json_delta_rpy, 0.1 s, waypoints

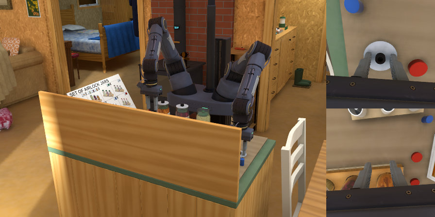R 506 -94 161, 0 0 -100, 0 -100 0, 36. L 523 398 27, 0 0 -100, 0 -100 0, 36. Base. Camera 1903 857 783, -79 -50 -35, -52 85 -3

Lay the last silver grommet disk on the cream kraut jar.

{"right": {"position": {"x": 0.1, "y": 0.1, "z": -0.1}, "rotation": {"roll": -0.4, "pitch": -0.4, "yaw": 0.0}}, "left": {"position": {"x": 0.1, "y": -0.1, "z": 0.3}, "rotation": {"roll": -0.1, "pitch": -0.1, "yaw": 0.0}, "grip": 0.00}, "base": {"forward": 0.7, "left": 0.4, "turn_left": 0.0}}
